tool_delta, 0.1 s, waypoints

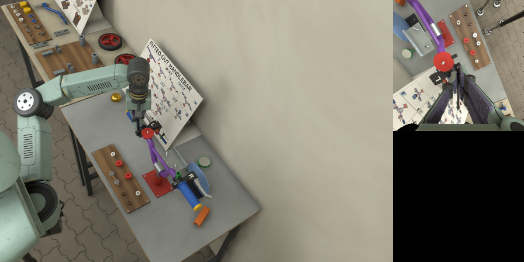R -77 1004 816, 0 100 0, -99 0 -11, 4. Base. Camera 1263, 11 78 62, 99 -14 0

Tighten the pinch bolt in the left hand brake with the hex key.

R502502499500500449496 B499500500
